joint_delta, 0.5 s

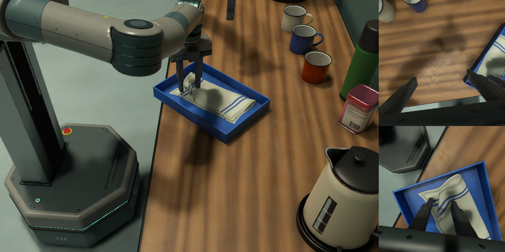R joints 92 28 -106 110 -93 75 -32, 546 -96 831, -1 0 -100, 91 40 0, 46. L joints 93 26 -82 86 92 -99 60, 665 128 996, 0 0 -100, 0 -100 0, 128. Torso joints 658. Camera 633 -1077 1624, -6 71 -70, 100 8 0

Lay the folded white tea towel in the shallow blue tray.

R502499490503493490504485 L498500499501499502500500 T502
